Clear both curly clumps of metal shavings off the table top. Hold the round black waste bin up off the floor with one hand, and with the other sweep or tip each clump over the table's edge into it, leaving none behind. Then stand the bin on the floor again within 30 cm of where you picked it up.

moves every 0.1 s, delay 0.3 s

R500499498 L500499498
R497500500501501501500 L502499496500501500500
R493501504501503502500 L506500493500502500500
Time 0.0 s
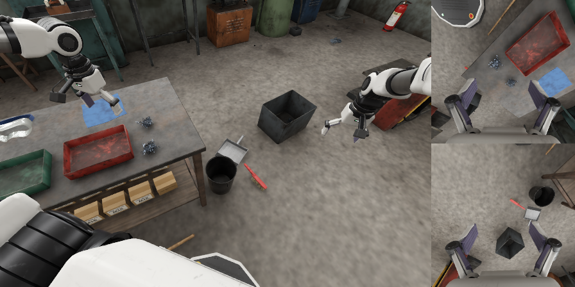C553 R616631354500600500406500535096e593533292 L416602363500600500406500535096e376525299

R484503509502507505500 L512500488499504500500
R475505514503511508500 L518501483498506500500
R468507518503514510500 L522502479497507500500
R464507520503516511500 L525503477496508500500
R462506520503516512500 L525503477496508500500
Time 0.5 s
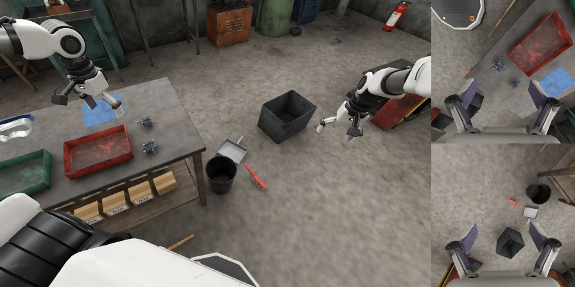C553 R611632358496600502409495542096e592534294 L420603360500600499408500539096e377524298

R461505520503515513500 L525503476497508499500
R460504520503515513500 L525503476497508499500
R459503519503515514500 L525503476496509499500
R460502519502514514500 L525503476496509499500
R460501519501514514500 L526503476497508499500
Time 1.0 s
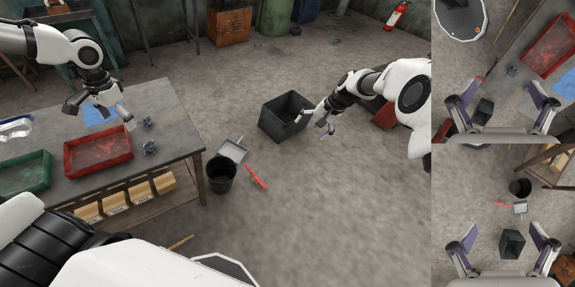C553 R592636369478597510426477564096e585541298 L432605349498600493414502551096e385515300

R459500518501514515500 L526503476497508499500
R459499517501514516500 L526503477496508499500
R459498516500513516500 L526503476496509499500
R459496516500513516500 L526503477497509499500
R459496515499512516500 L525503477497508498500
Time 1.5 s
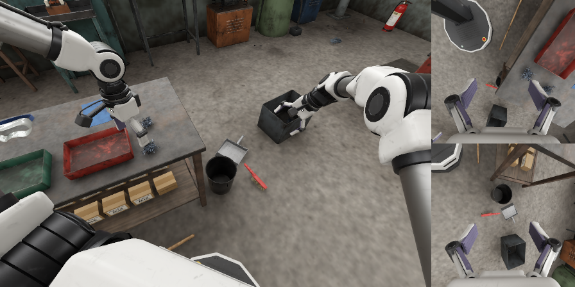C553 R571637379460590519452461579096e579547301 L444607337496599488423505564096e402502302

R459495514499512516500 L525503477496508498500
R459493514498512517500 L525502476496508499500
R460492513498511517500 L525503477497508499500
R461491511498510518500 L526503477497508499500
R462490510498510517500 L526503477496509498500
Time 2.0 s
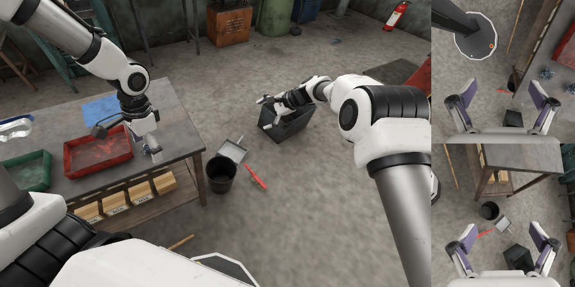C553 R550635388443577528482454587096e572554304 L457609326494598482434509574096e428491301

R463489510497510517500 L525503477496508498500
R462489509496509518500 L524503478496508498500
R464488508496509518500 L520502482497506498500
R467488507496508517500 L515501487498504498500
R474489505497506514500 L509500493499502498500
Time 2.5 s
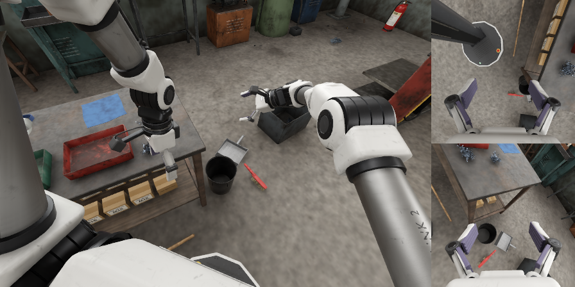C553 R530631395428560536511458590096e565561306 L469611315491597478445513582096e461487294

R481493502498504510500 L504500496
R489495501499503506500
hold
R499498498
hold
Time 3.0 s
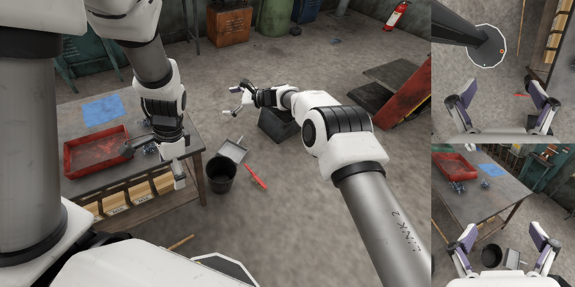C553 R516627399420544541529468590096e560567306 L474611310491597477450516585096e478488287

hold
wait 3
R501498496 L501499498
L501498497
R501497496
L501499498
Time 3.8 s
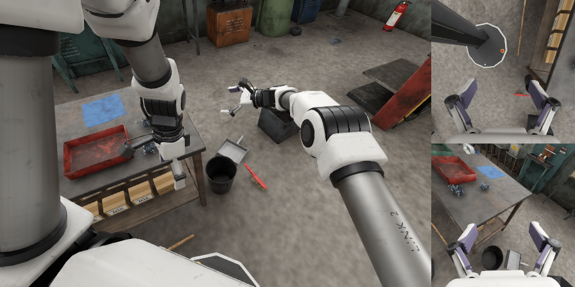C553 R516627399420543542530469590096e559567306 L474611310491597476450516585096e477488287

hold
hold
R500500498
R500502498 L500502498
R500504498e502511500 L500505498e501508503
R501508498e502514500 L501509499e501512502
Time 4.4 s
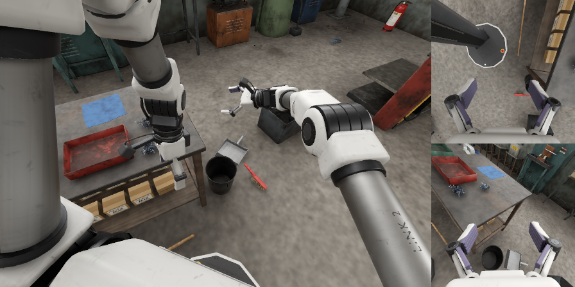C553 R516626399420543542530469590096e559565306 L475611310491597476450516585096e478488287

R501511498e501517500 L501512499e501515501
R501514498e501520500 L501514499e501517502
R500518498e501524500 L500518498e501521503
R500521498e501527500 L500522499e501523505
R500523498e502529500 L500525499e502525507
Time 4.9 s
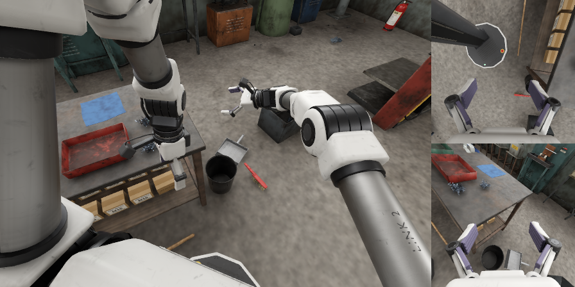C553 R516626399420543542530469590096e559566306 L475611310491597476450516585096e478488287

R500524498e502529500 L501524499e502525506
R501522498e502528500 L501522498e502524504
R501520497e501526500 L500520498e501523503
R500519497e501525500 L500520498e500522503
R500519498e501525500 L500519499500500500500e501522503
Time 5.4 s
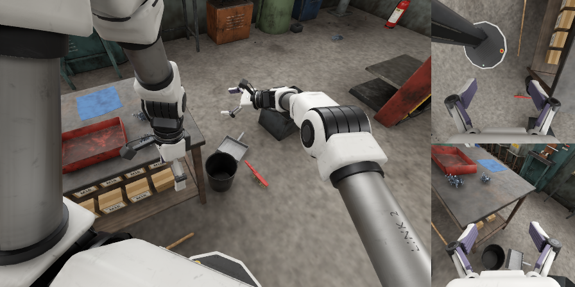C553 R516628399420543542530469590096e559567306 L475613310491597476450516585096e479489288

R500518498e501525500 L501519499e501522502
R501519498e501525500 L501520499e501523502
R500520498e501526500 L501521499e501523503
R500520498e501526500 L500521498e500523503
R500521498e501527500 L500521498e500523503
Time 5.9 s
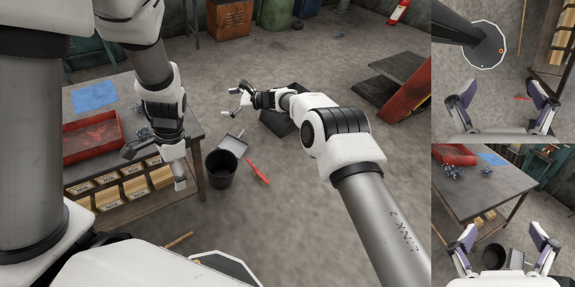C553 R516628399420543542530469590096e559567306 L475613310491597476450516585096e479489289

R501520498e501526500 L500520499e500523502
R501520498e501526500 L501520499e500523502
R500521498e501527500 L501521499e501524503
R500521498e501526500 L500521499e501523503
R500520498e501526500 L500521499e501523503
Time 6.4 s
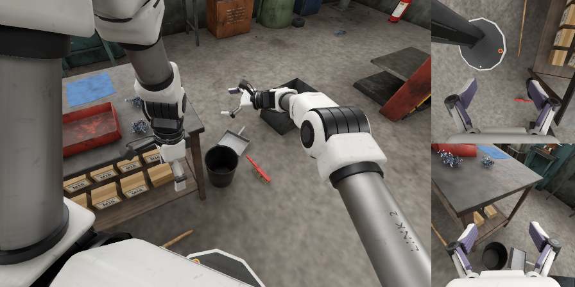C553 R516628399420543542530469590096e559567306 L475613310491597476450516585096e479489289

R500519498e501525500 L500520498e501523502
R500519498e501525500 L501520498e501522502
R501520497e501525500 L501520499e501522502
R501520498e501525500 L500520499e500523502
R500521498e501527500 L500521499e500523503
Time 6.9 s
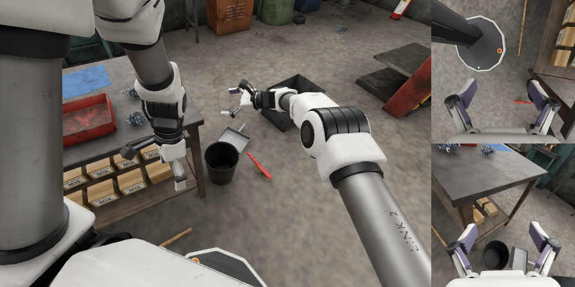C553 R516628399420543542530469590096e559567306 L475613310491597476450516585096e479489289

R500520498e501526500 L500521499e501523503
R500520498e501525500 L501521499e501523503
R501519498e501525500 L501520499e501523501
R500520498e501526500 L500521498e501523502
R500520498e501526500 L500520498e500522502
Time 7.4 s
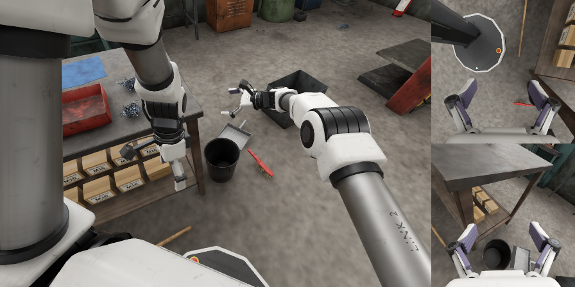C553 R516628399420543542530469590096e559567306 L475613310491597476450516585096e479489289

R500520498e501526500 L500520499e501522503
R500519498e501525500 L501520499e500522502
R501520498e501525500 L501520499e500523502
R500520498e501525500 L500520499e500522502
R500519499e501525500 L500520499e500522502
